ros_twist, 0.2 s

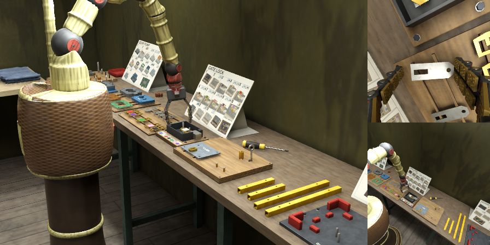R 558 194 21, 10 -2 -100, -99 14 -10, 95. Base. Camera -19 -1983 801, 25 91 -33, 96 -27 -1

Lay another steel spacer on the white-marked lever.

twist: {linear: {x: 0.026, y: -0.007, z: 0.004}, angular: {x: 0.03, y: -0.03, z: 0.21}}
gripper: {position: 0.095}
cmd_vel: {linear: {x: 0.000, y: 0.000}, angular: {z: 0.00}}
